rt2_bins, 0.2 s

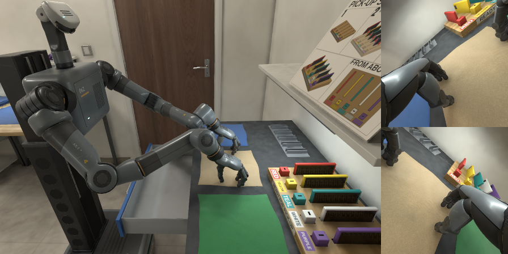R 680 -160 817, 0 0 -100, 100 0 0, 48, tips 17 13 124, 26 74 125, 6 82 125, -15 74 121. L 687 39 817, 2 -1 -100, -100 1 -2, 49, tips 16 -13 124, 26 -74 125, 6 -83 125, -15 -74 121. Base. Camera 577 -812 1379, -6 89 -45, 100 4 -5

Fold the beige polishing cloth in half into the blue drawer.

0 128 128 128 128 128 128 173 128 129 128 128 125 128 128 128 128 128 126 128 128 128 129 128 128 128 171 128 128 128 127 131 128 128 128 128 128 130 128 128 128 128
